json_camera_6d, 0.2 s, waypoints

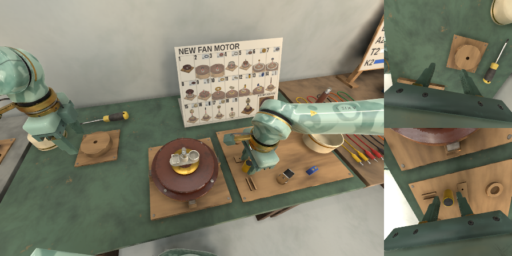R 179 115 499, 0 64 77, -20 -75 63, 40. L -324 33 435, 0 64 77, -20 -75 63, 60. Base. Head 6 50. Camera 495, 0 -64 -77
{"right": {"position": [0.179, 0.115, 0.499], "rotation": [-0.979, 0.158, -0.127, -0.203, -0.752, 0.627], "gripper": 0.040}, "left": {"position": [-0.324, 0.033, 0.435], "rotation": [-0.979, 0.156, -0.132, -0.204, -0.749, 0.630], "gripper": 0.060}, "base": [0.000, 0.000, 0.000], "head": [0.098, 0.873]}

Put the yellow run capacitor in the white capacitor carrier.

{"right": {"position": [0.179, 0.115, 0.499], "rotation": [-0.979, 0.151, -0.134, -0.202, -0.758, 0.620], "gripper": 0.040}, "left": {"position": [-0.323, 0.032, 0.435], "rotation": [-0.978, 0.160, -0.130, -0.206, -0.747, 0.632], "gripper": 0.060}, "base": [0.000, 0.000, -0.001], "head": [0.116, 0.881]}
